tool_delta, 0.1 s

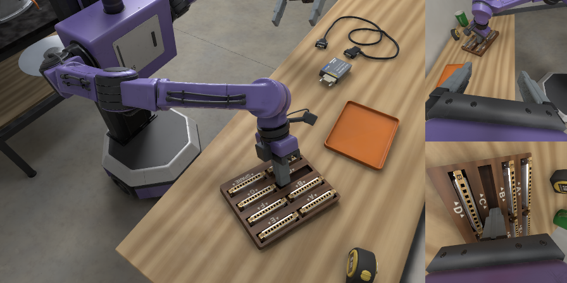R 150 605 337, 23 88 -41, 44 -47 -77, 0. L 203 419 714, -35 51 -79, -77 31 55, 94. Camera 638, -2 80 60, 100 3 0

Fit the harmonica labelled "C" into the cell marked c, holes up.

R498495503500500500501 L500500500
